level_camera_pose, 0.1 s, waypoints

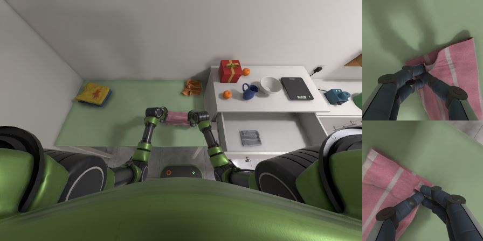R 85 877 396, 0 100 0, 54 1 -84, 0, tips 0 -6 145, 12 5 147, -12 4 146. L -134 877 426, 0 100 1, 51 -1 86, 0, tips 0 4 145, 12 -6 147, -12 -1 145. Base. Head 0 64. Camera 1683, 0 90 43, 100 0 0
R521719349500600500554501416000t500500500i500500500m500500500 L466719357500600501551499586000t500500500i500500500m500500500 B500500500 E500500

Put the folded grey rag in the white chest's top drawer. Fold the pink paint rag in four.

R521719349500600500554500416026t500485500i500516499m500516500 L466719357500600501551499586026t500518500i500486500m500482501 E504499
